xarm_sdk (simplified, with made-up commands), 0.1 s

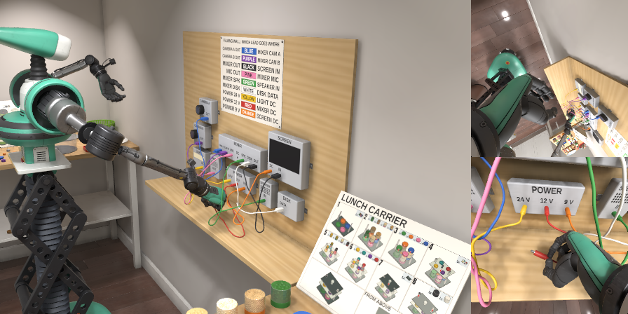R 520 -430 46, 17 50 -85, 95 -32 0, 0, tips 18 38 106, 20 52 108, 7 44 63, -10 42 56, -22 42 51. L 407 253 408, 35 -91 -21, -10 -25 96, 20, tips 15 -29 124, 21 -64 125, 4 -65 125, -12 -65 122, -28 -67 109. Base. Camera -301 -1935 737, 50 82 -28, 85 -52 1
right.set_servo_cartesian([520.2, -430.2, 45.5, 180.0, -31.6, 71.4])
right.set_gripper_position(0)
right.move_thumb(17.9, 37.9, 106.3)
right.move_index(19.9, 52.3, 108.1)
right.move_middle(6.5, 44.2, 63.0)
right.move_ring(-10.3, 42.0, 56.4)
right.move_little(-21.7, 41.7, 51.3)
left.set_servo_cartesian([406.9, 252.9, 407.5, 102.1, -10.2, 19.0])
left.set_gripper_position(177)
left.move_thumb(14.5, -29.2, 124.0)
left.move_index(21.0, -63.9, 124.9)
left.move_middle(4.1, -64.6, 125.1)
left.move_ring(-12.5, -64.6, 121.7)
left.move_little(-27.7, -67.4, 109.2)
base.move(0.0, 0.0, 0.0)

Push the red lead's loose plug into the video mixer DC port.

right.set_servo_cartesian([499.9, -423.5, 63.3, 183.5, -32.1, 64.1])
right.set_gripper_position(2)
right.move_thumb(18.9, 50.9, 99.3)
right.move_index(21.1, 41.1, 100.7)
right.move_middle(6.5, 45.2, 63.0)
right.move_ring(-10.5, 42.2, 56.2)
right.move_little(-21.0, 41.0, 51.8)
left.set_servo_cartesian([406.1, 253.3, 407.8, 102.1, -10.2, 19.0])
left.set_gripper_position(180)
left.move_thumb(14.6, -29.0, 124.0)
left.move_index(21.0, -64.0, 124.9)
left.move_little(-27.6, -67.2, 109.2)
